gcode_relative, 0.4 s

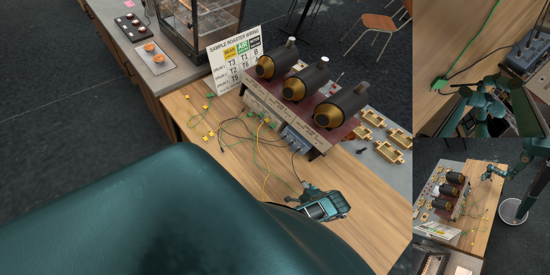R 546 -11 76, 62 32 -72, 64 33 70, 21, tips 0 29 104, 11 7 148, -11 7 149. Base. Head 61 60. Camera 56 58 852, 25 43 -87, 87 -49 0

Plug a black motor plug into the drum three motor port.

G91 G1 X0.0 Y0.0 Z0.0 A0.0 B0.0 C0.0 S5.6
M100 (base) 0.3 0.0 0.0
